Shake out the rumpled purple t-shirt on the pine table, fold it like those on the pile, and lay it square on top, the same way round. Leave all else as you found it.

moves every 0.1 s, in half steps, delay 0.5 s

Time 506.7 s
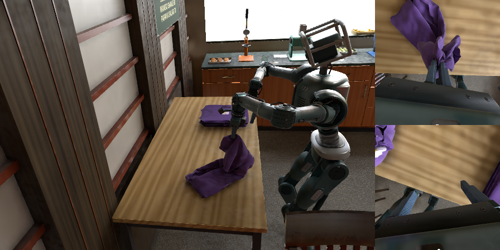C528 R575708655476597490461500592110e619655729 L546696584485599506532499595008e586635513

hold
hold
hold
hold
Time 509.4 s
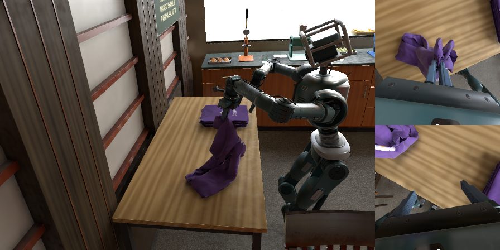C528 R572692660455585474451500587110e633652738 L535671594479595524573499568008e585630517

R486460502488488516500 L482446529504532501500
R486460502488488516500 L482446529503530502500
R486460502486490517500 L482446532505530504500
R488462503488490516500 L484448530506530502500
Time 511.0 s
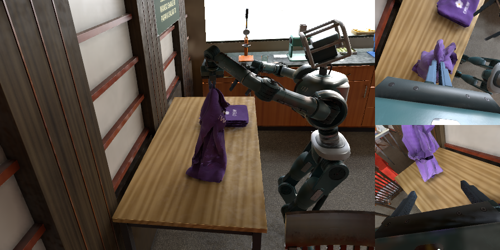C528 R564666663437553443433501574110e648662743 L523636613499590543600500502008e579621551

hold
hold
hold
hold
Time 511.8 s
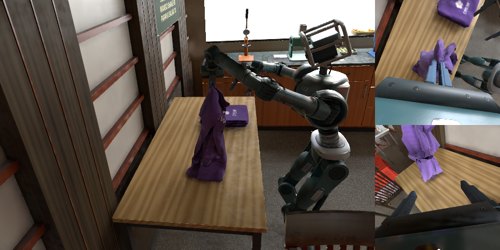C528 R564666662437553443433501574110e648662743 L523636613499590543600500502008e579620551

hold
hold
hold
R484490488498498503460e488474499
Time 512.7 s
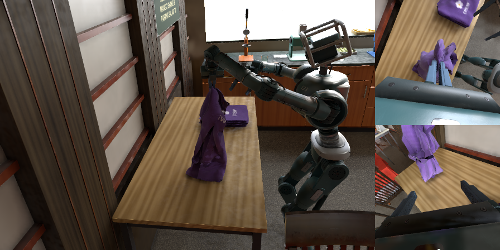C528 R564666662437553443433501574110e648662743 L523636613499590543600500502008e579620551

R449464475493508509500
R447464474493508509500
R455468477493506509500
R474480487
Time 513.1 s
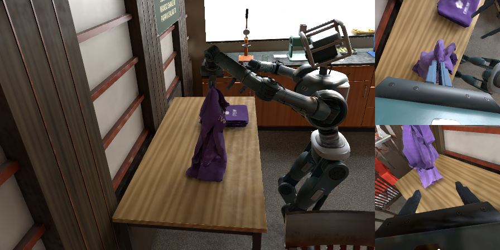C528 R555660658434548443434500575082e640659740 L523636613499590543600500502008e579620551

R492494497
hold
hold
hold
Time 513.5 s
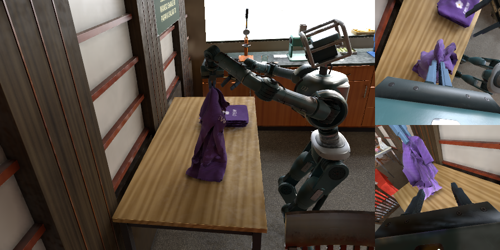C528 R544652652428540444438500579066e629659735 L523636613499590543600500502008e579620551

hold
hold
hold
hold
hold
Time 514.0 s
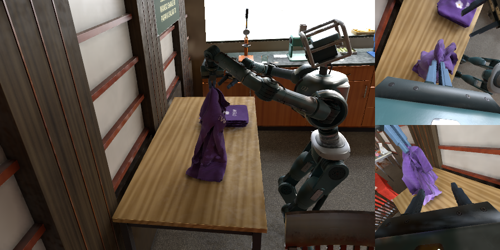C528 R540650650426537444439500580066e626659733 L523636613499590543600500502008e579620551

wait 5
R482494481499500502486
R463490463
R455488454499498502500
R456488455498498503500
R458488457
R458490459499500502500
R462498465499500502500
R467510474
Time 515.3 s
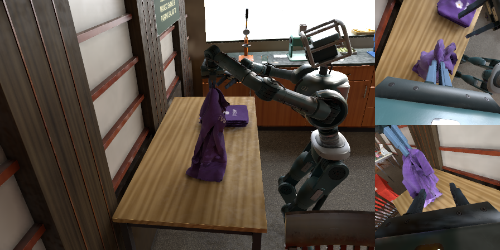C528 R536649646426537444439500579055e621658730 L523636613499590543600500502008e579620551

R472514478
R472514478
R470514477
R472514478
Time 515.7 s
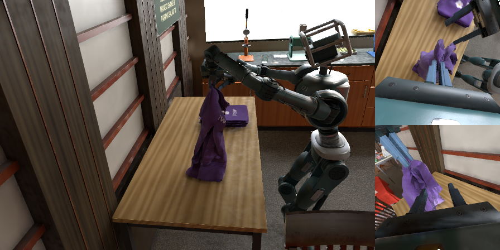C528 R526646637426535442438500579052e611657721 L523636613499590543600500502008e579620551

R483508486
hold
hold
hold
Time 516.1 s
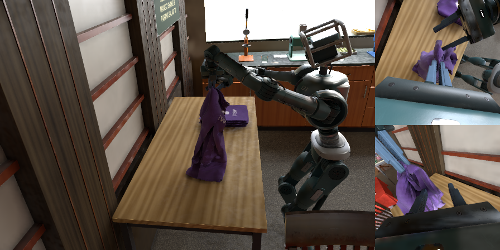C528 R519649631426534442438500579052e606658714 L523636613499590543600500502008e579620551

hold
hold
hold
hold
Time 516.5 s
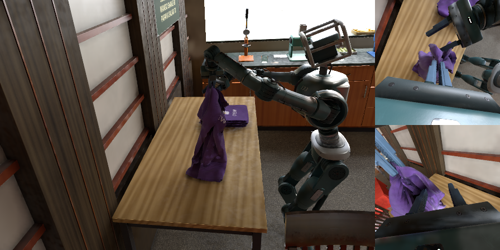C528 R515651628426534442439500579052e603659711 L523636613499590543600500502008e579620551

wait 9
R495508496500500500460
R489516491500500500460
R493512492500500500460
R500504497500500500460
hold
hold
hold
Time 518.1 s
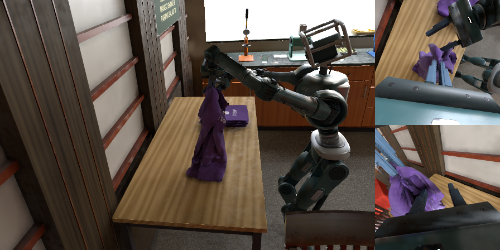C528 R515651628426534442439500579050e603659711 L523636613499590543600500502008e579620551

hold
hold
hold
hold
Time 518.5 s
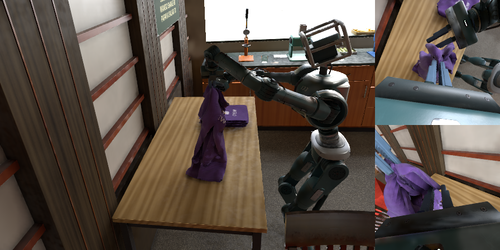C528 R514653627426534442439500579014e602660710 L523636613499590543600500502008e579620551

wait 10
R514496514500500500540 L502500497499502502500
R531490529500498500540 L502500494499504502500
R538488535500498500540 L502498494500506503500
R537490534500500500540 L504498495500506503500
R535492533500500500538 L503500492499506502500
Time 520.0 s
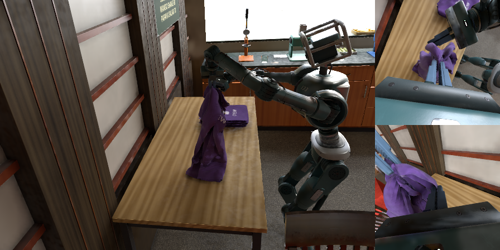C528 R514653627426534442439500579002e602660710 L523636613499590543600500502008e579620551

R535490533 L503500492499506502500
R537490534 L504500495500506503500
R537490531 L504500495500506503500
R535494520500498500500 L502500494499516507500
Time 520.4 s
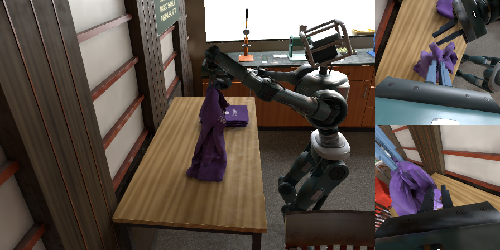C528 R519651632426534442438500578023e606659715 L523636612499591542600502500008e579620550

R535500507 L504500495499526512500
R534502502500498500500 L505500497497528513500
R534500502 L505500497497530513500
R536502503500498500500 L505500497497530513500
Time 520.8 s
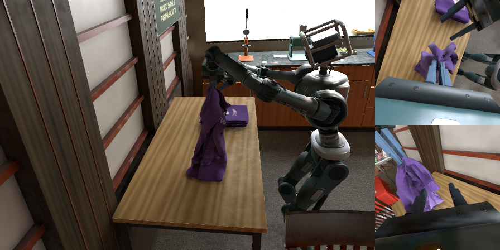C528 R528649640426534442438500579059e613659723 L524636611499591542600503495008e579620548

R536502503 L504502495499530512500
R536502503500498500500 L504502495499530512500
R536502503 L504500495497528513500
R536502503500496500500 L505500497497528513500e503496492
